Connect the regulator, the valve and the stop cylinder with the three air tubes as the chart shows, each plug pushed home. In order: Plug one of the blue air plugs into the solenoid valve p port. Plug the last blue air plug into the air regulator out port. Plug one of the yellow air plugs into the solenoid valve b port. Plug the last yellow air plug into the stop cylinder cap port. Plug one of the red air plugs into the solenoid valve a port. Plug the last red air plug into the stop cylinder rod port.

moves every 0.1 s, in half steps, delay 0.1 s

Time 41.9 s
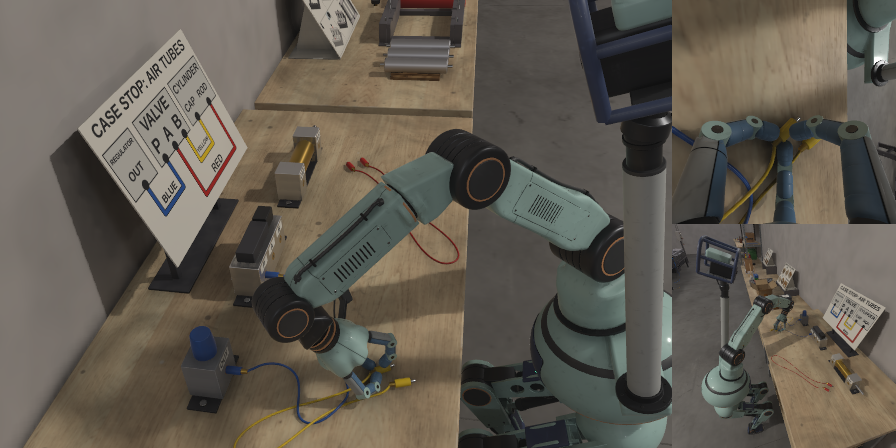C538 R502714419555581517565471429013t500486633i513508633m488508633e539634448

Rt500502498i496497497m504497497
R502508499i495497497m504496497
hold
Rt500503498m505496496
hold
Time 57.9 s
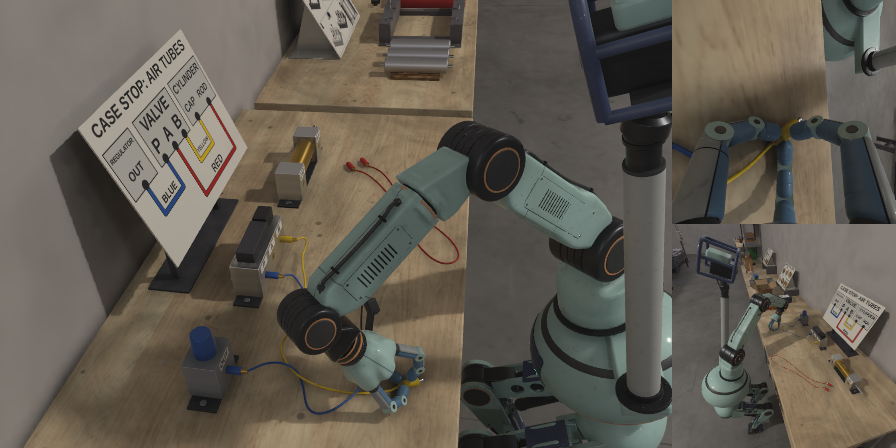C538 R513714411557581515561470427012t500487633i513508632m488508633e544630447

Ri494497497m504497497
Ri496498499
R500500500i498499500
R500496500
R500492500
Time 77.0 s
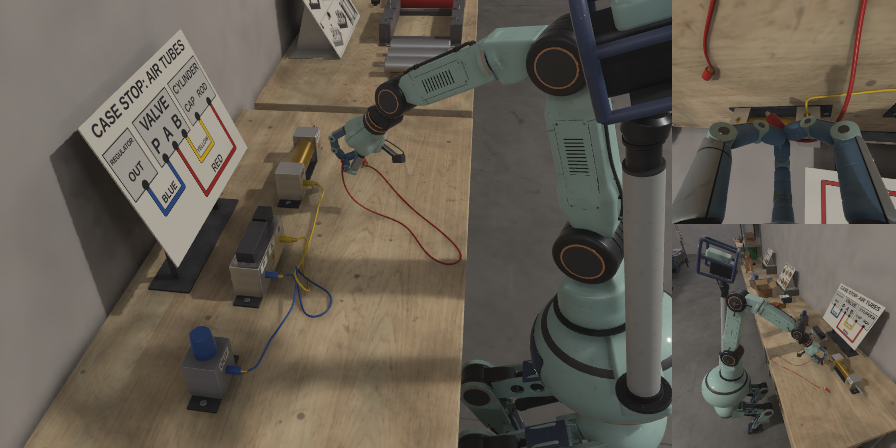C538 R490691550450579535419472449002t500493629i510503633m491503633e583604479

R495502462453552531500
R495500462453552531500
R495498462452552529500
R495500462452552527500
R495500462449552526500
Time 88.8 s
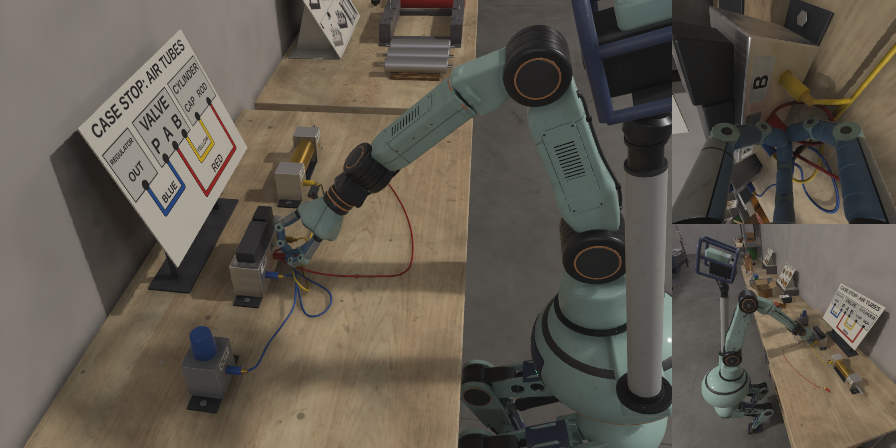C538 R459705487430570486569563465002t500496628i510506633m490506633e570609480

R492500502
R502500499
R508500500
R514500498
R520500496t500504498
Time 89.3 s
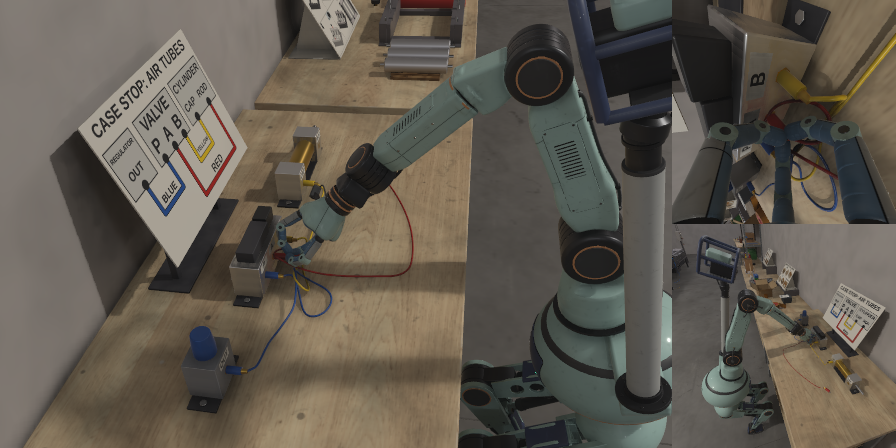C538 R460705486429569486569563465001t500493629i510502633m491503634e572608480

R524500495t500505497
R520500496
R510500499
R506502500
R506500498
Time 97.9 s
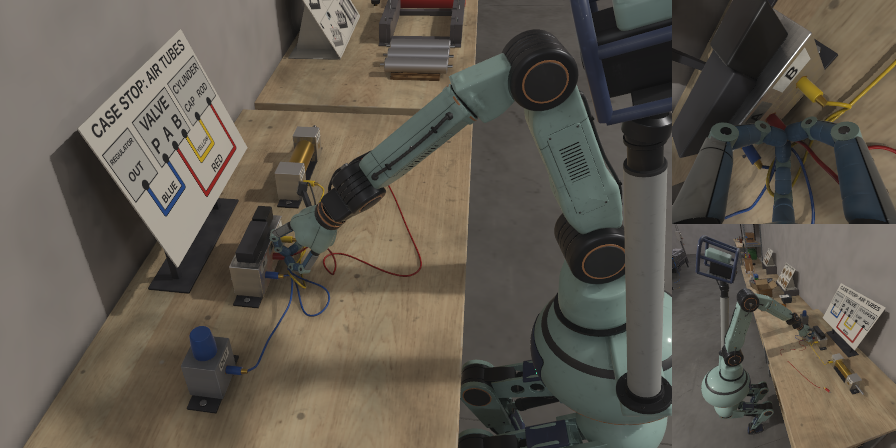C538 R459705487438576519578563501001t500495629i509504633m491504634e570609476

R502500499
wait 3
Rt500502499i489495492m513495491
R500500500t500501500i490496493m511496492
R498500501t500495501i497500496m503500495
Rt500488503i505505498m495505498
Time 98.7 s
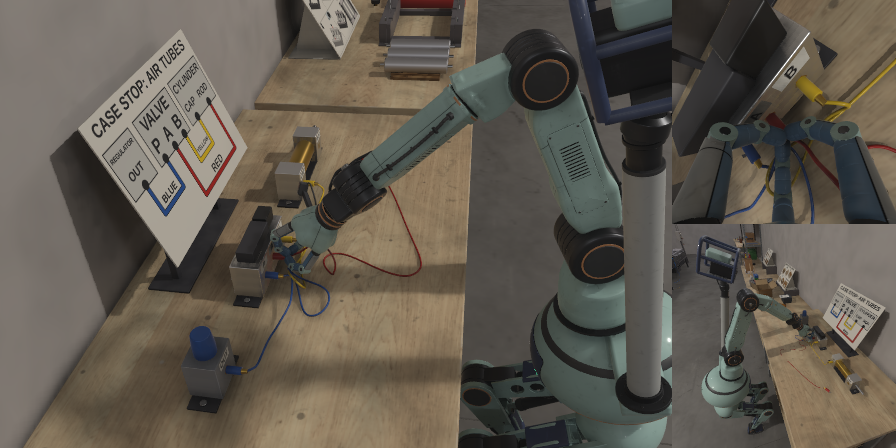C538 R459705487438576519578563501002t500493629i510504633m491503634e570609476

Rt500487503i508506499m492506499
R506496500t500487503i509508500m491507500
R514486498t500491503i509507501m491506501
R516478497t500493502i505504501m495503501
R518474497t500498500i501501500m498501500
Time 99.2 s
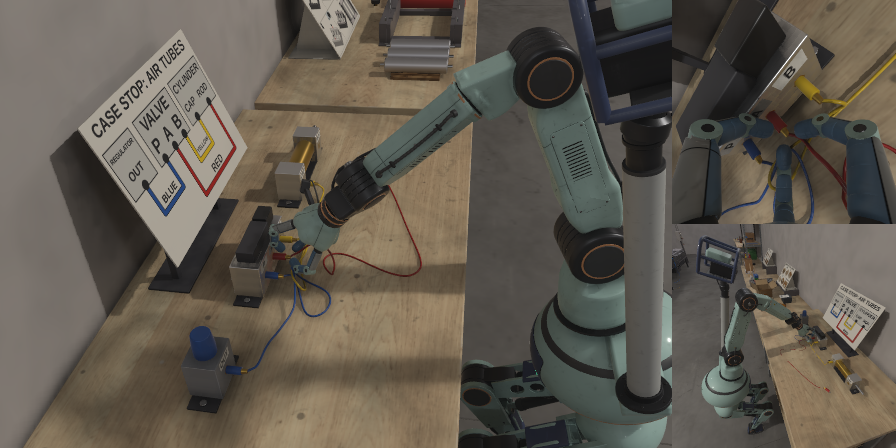C538 R462703487438576519578563501030t500477633i520512632m480511633e573607476

R524468495t500501499i499499500
R529456493m501500500
R529456493
R521470494
R511484497
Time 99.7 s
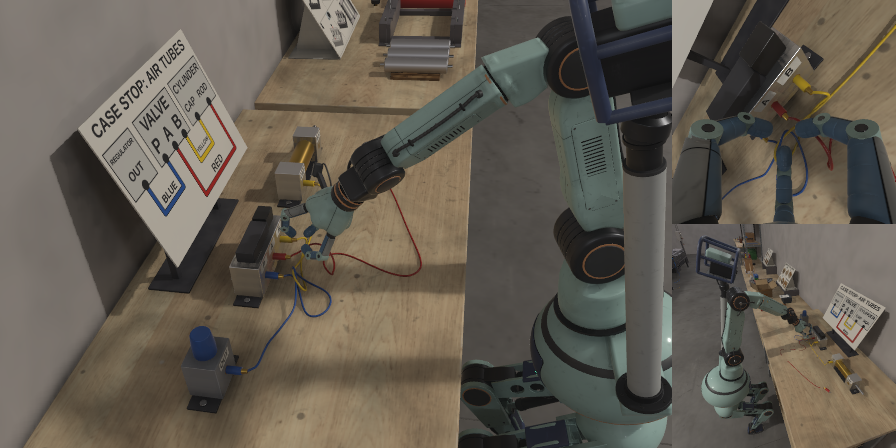C538 R469693485438576519578563501028t500478632i519511632m481511633e584604476

hold
hold
hold
R505498517496508501500
R511498536492520502500
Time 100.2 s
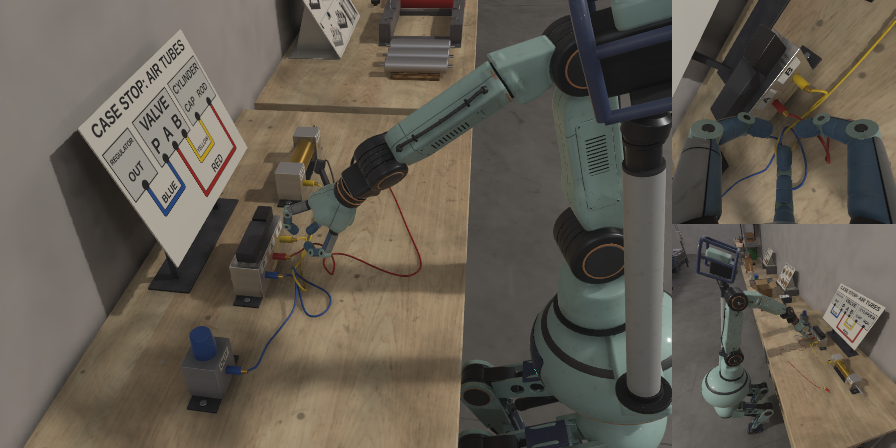C538 R469692486438576520578563498028t500478632i519511632m481511633e585604476

R514500548483536505500
R517500556474550510500
R517498556469558514500
R516498554465562515500
R516500554465566517500
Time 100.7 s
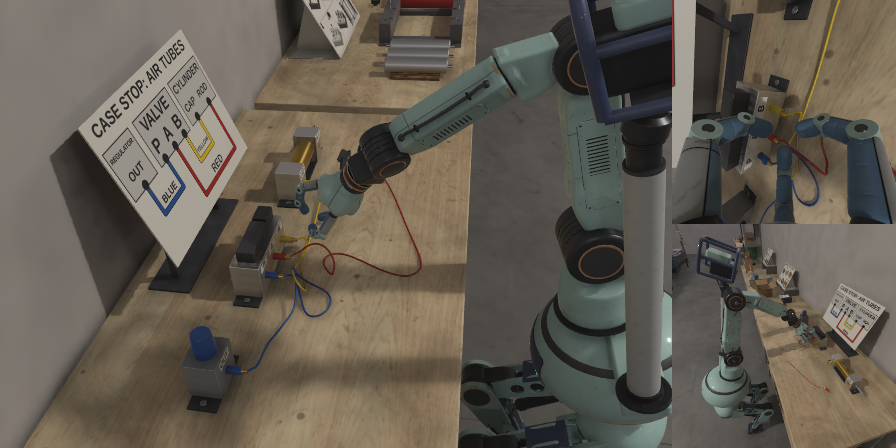C538 R474692501442577528558563449028t500478632i519511632m481511633e587603476

R515500550466564519500
R514500546464564519500
R514498546465564521500
R513498544467566522500
R513500542467566522500
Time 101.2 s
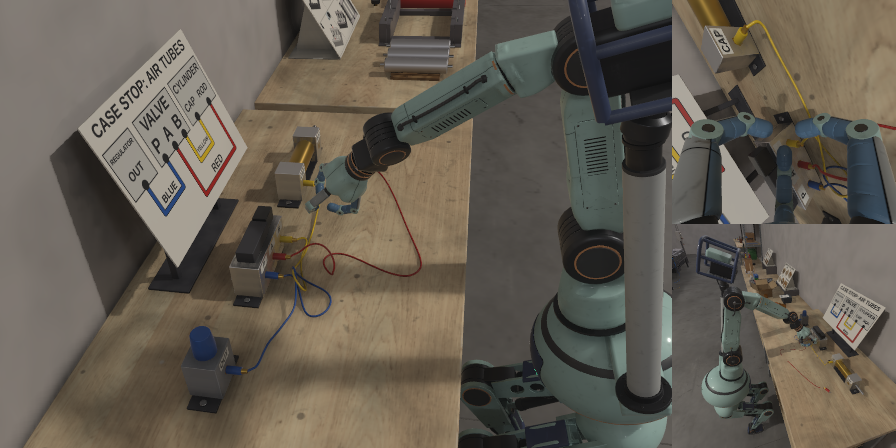C538 R478692514447577536501543410028t500478632i519511632m481511633e587603476

R513500542465564523500
R513500542466566525500
R512500540468566526500
R512500540469566528500
R512498540469566528500
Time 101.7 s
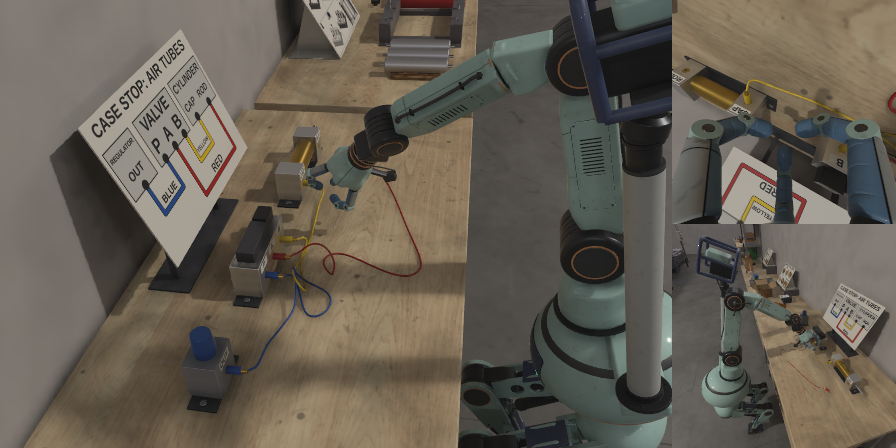C538 R482692526452577543439506421028t500478632i519511632m481511633e586604477

R512498540469566530500
R512500538469566530500
R512500538471564530500
R512500540472566531500
R512500538472564533500
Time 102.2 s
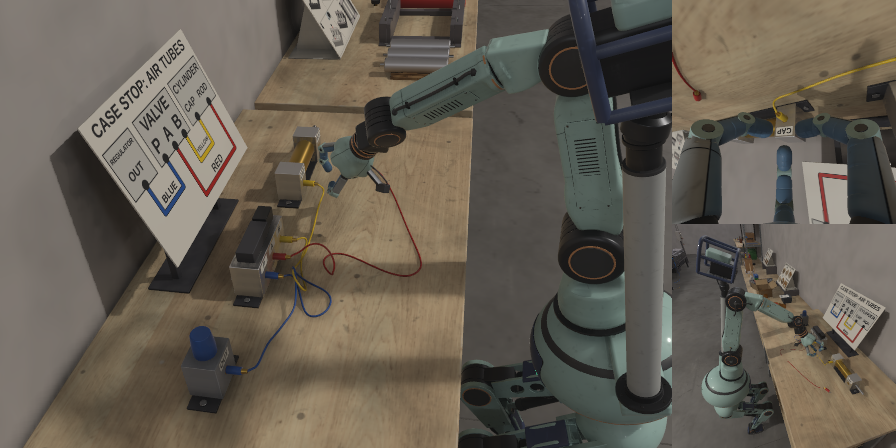C538 R486692538459577549409463481028t500478632i519511632m481511633e583604477

R512500538473566535500
R512498538474566533500
R512498540475564535500
R513500542476564537500
R513500542477564536500
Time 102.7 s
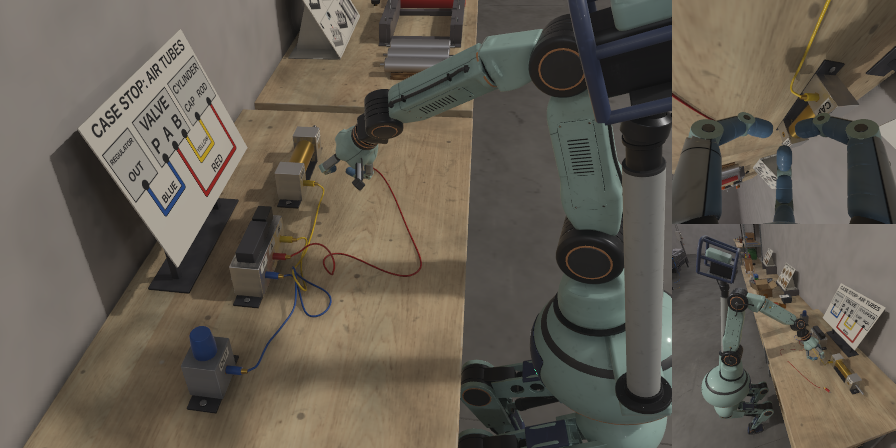C538 R490691550464577553435438545028t500478632i519511632m481511633e581605479

R512500540477566536500
R513500542477564536500
R513500542480564537500
R514500546480566537500
R514502546482564537500
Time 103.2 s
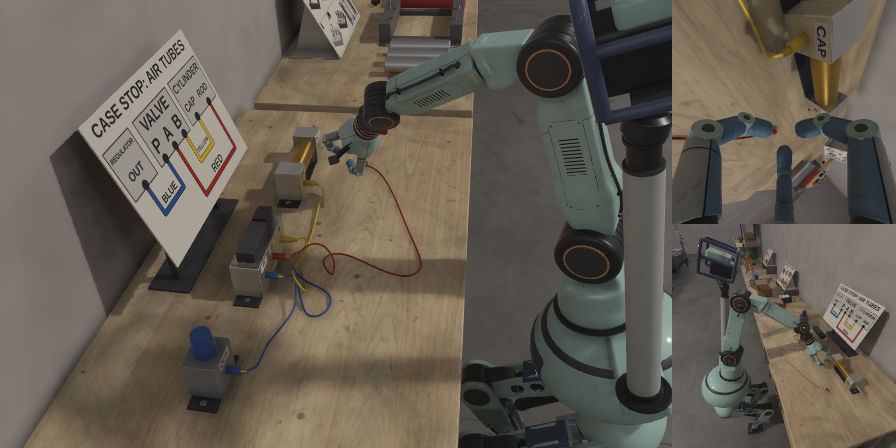C538 R493691560471577557492439579028t500478632i519511632m481511633e577606482

R514508548484564536500
R515512550484564536500
R515518550484562536500
R515526550485562534500
R513538544487554527500
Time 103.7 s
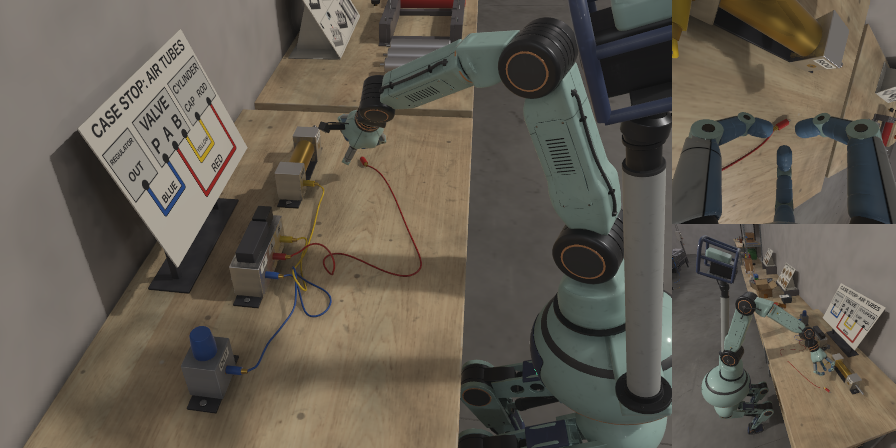C538 R498697575481578559562463569028t500478632i519511632m481511633e571609488

R512546538487544521500
R508542527491528511500
R505534515496510501500
R502524506499502496500
R501516502
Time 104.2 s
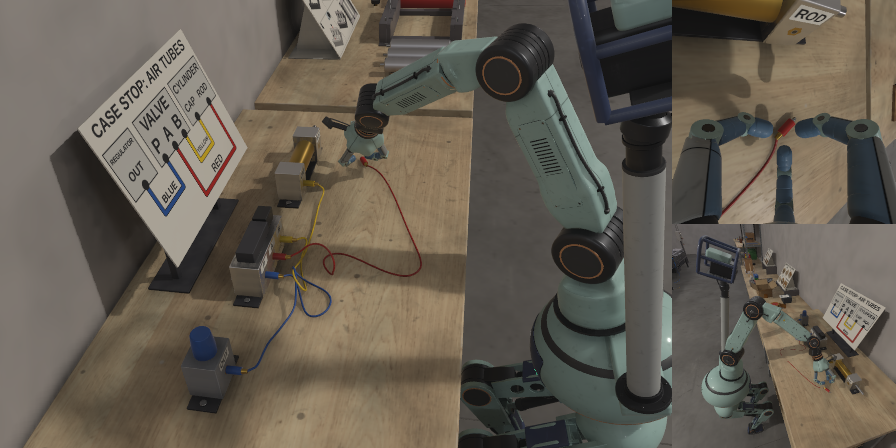C538 R500706581486581558575471559028t500478632i519511632m481511633e565614494

R501508502
R500504500500500500500
hold
R500500500
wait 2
R507512510
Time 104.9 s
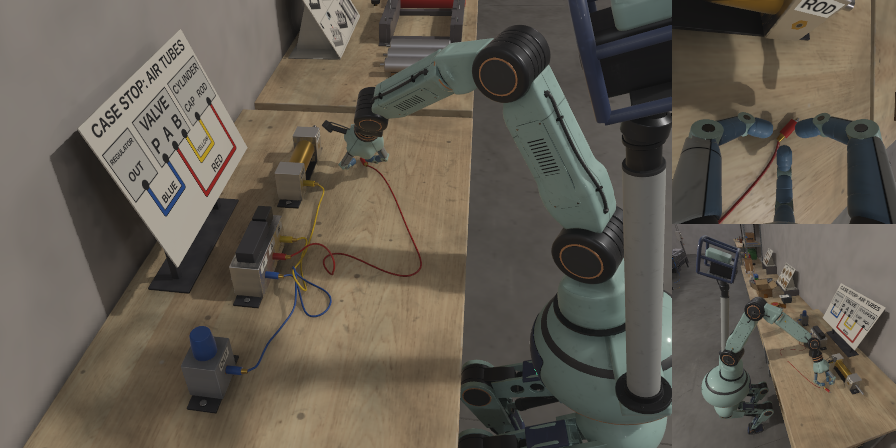C538 R500707581487581557575471559028t500478632i519511632m481511633e565614495

R516526518
R516530518
R512528513
R506520507
R501512504
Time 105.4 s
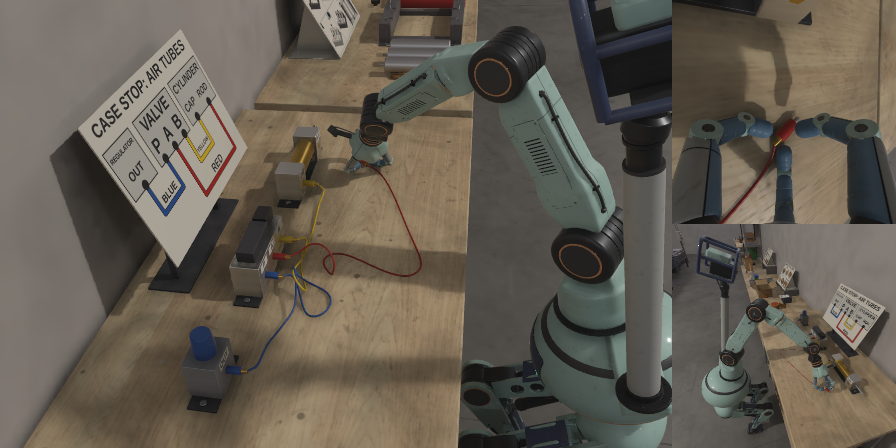C538 R503713585486581558575471559028t500478632i519511632m481511633e563616498

R502512501499500498500t500504501i496498500m504497500
R502512501
Ri496498500m504497500
Rt500504500i496497500m504497500
Rt500504500i496497500m504497500
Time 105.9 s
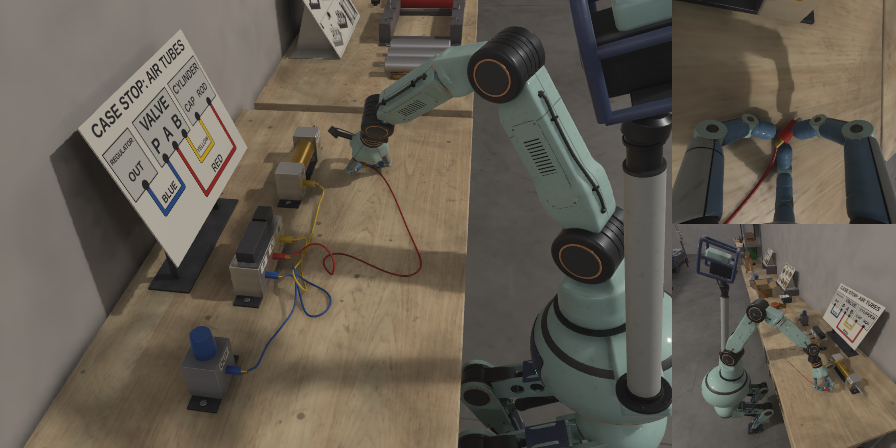C538 R502714584486581557576472559020t500482632i515509632m485509633e563616498

Rt500504500i496497500m504497500
Rt500504501i496498500m504497500
Rt500504501i500501500m500499500
Rt500502500
Rt500501498i496499498m503498497
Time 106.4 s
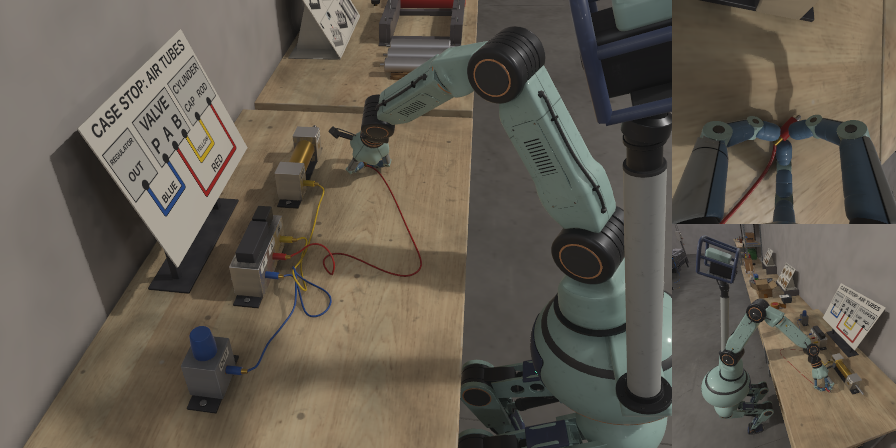C538 R503714584486581557575471559012t500487633i514507633m488507633e563616498

Rt500503497i493496497m506496496
hold
hold
R501506502t500503498
R501502502i495498498
R501496502
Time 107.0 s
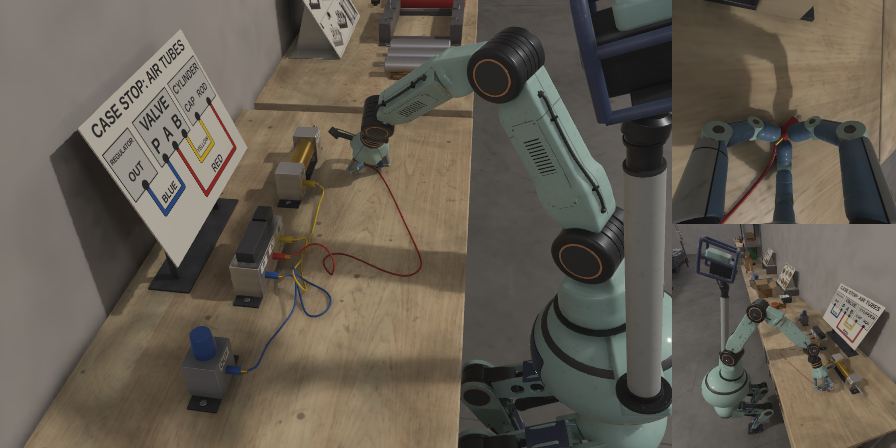C538 R503714585487581557575471559010t500487632i511506631m489507633e563616498

R501490502
R499478502i497498499m506496496
R498466501t500504498i497498499
R500466500m506496496
R502478499t500505497i496498498m507495495
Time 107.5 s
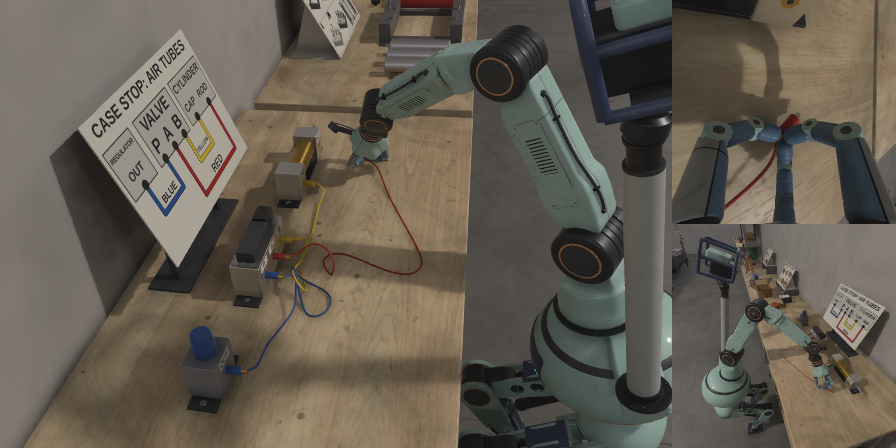C538 R503708585487581557575471559006t500488632i508504630m491506632e565614496

R500490500t500506496i495497497m508495494
Rt500507496m508494494
hold
hold
R498482507500496500500
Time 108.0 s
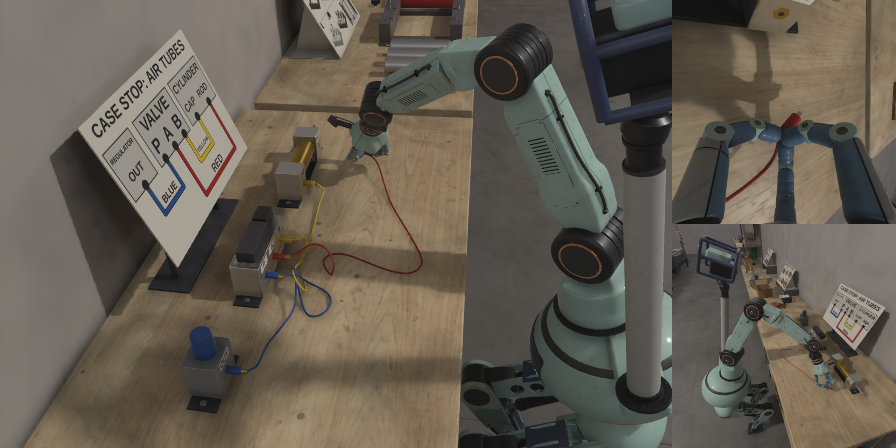C538 R503706585487581557575471559002t500489632i505502628m492507632e566614496

R495468512500488500500
R493468512494470493500
R493476512486452488500
R491482513484442490500t500507496i496498498m509492493
R489488512489436499500t500508495i495497497m510491492
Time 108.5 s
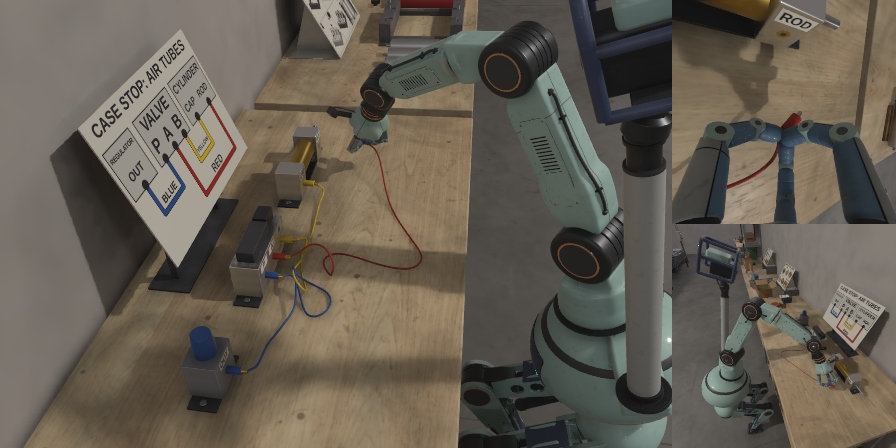C538 R501699588475586544550472582002t500489632i505502629m492507632e568613498

R487492512493432506500t500509494i493497496m511490491
R484496511502432512500t500510494i493496495m512490490
R483502512508432519500
R476512511512442519500t500510493i493496495
R469522514511458516500
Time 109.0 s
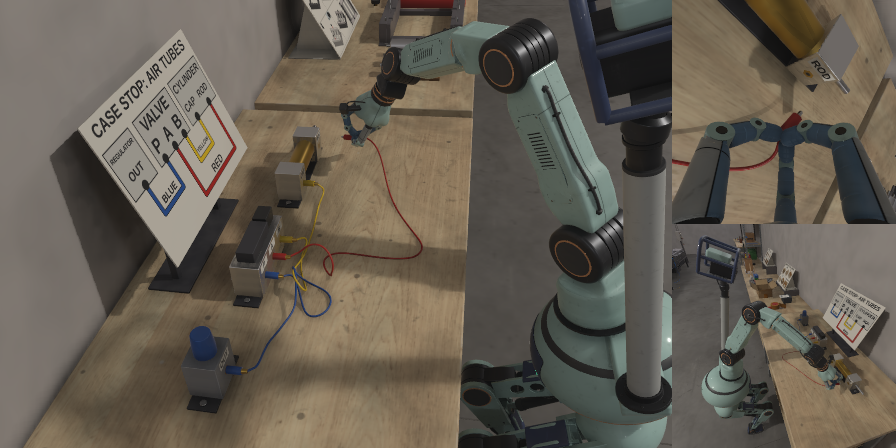C538 R496698590447581524500472596001t500489633i505502629m493508633e569616506

R466528510505476511500
R469528509501490504500t500510494i493497496
R478522504500496500500t500508495i496498497m509491492
R486514502
R494506500501498502500i495498497
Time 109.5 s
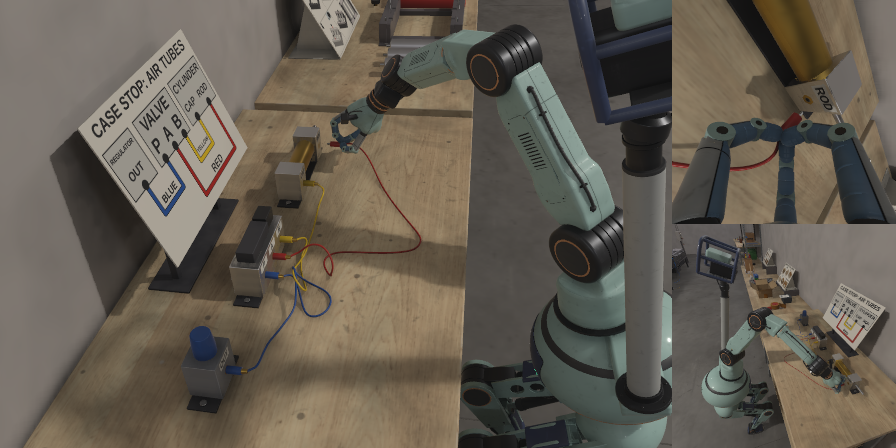C538 R488705592439578518486468594001t500490633i505502629m493508633e565621512

R498504499
hold
hold
hold
R492500502499496502500
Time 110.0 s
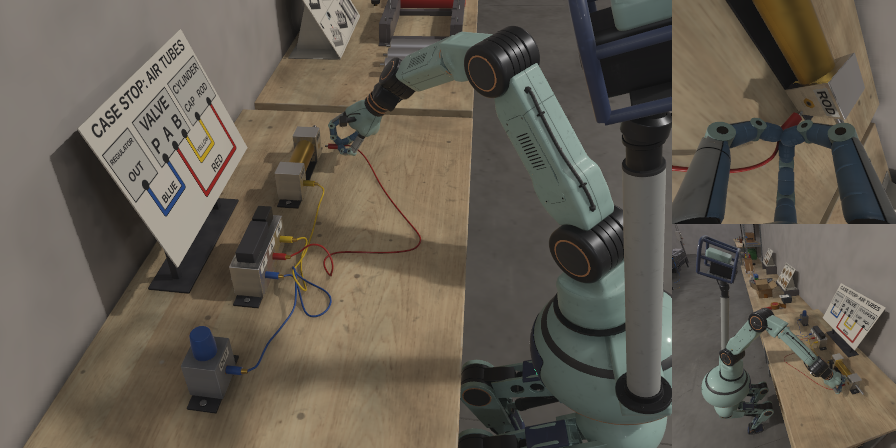C538 R487705592439577517486468594001t500490633i504502629m493508633e565621513

R486498502500494506500
R484500503502494506500
R486498502
R486500502500500500500
R486500502
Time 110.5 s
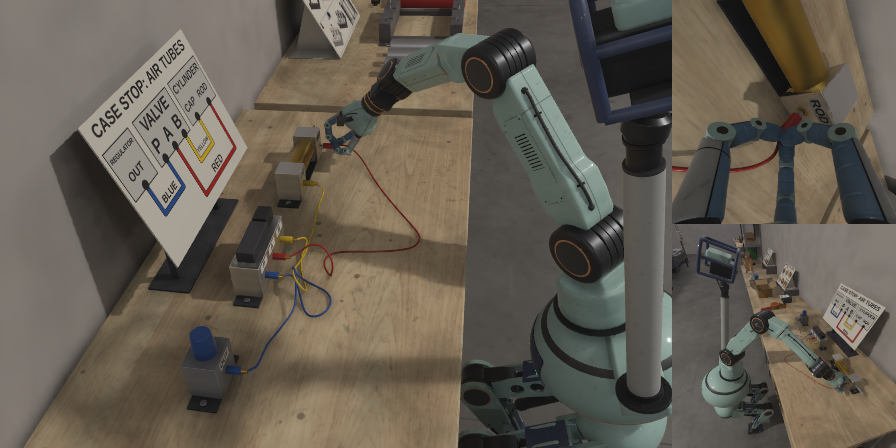C538 R483705593436575515483467593001t500489633i504502629m493508633e564623515

R486500502
R482500501t500509494i494497496m511491491
R478500503t500510493i493497495m513490489
R482502501t500511492i492496494m514490488
R485500500
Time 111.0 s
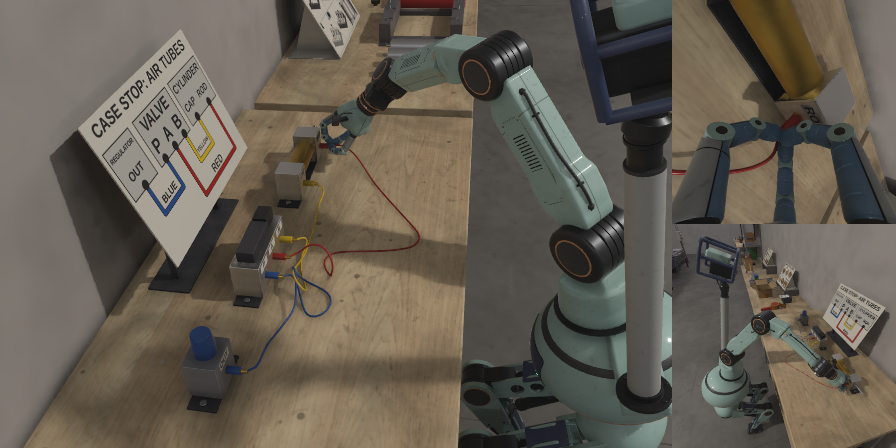C538 R481705593436575516484467593001t500489633i504502629m492507633e563624515

hold
hold
R493500498
R496500499
R499500498
R501500498
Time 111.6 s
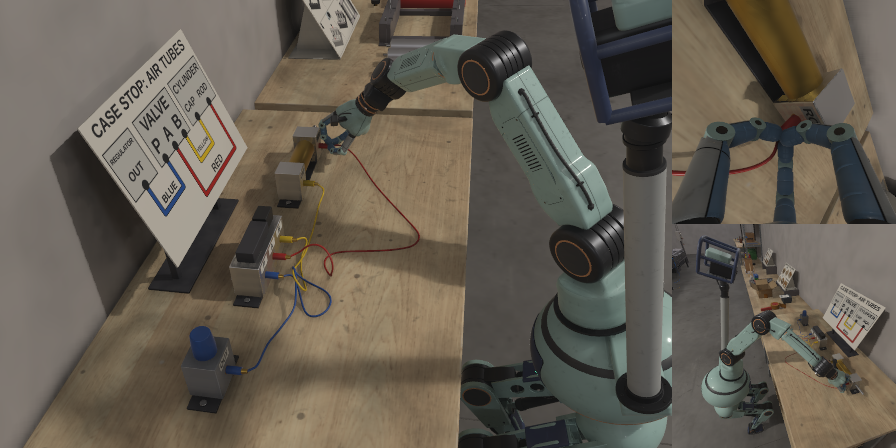C538 R481705593436575516484467593001t500489633i504502629m492507634e563624515

hold
hold
R498502499i493496494
Rt500506495i497499497m509492492
Rt500497498i506504501m499498496
R500500500t500496499i508505503m496500499
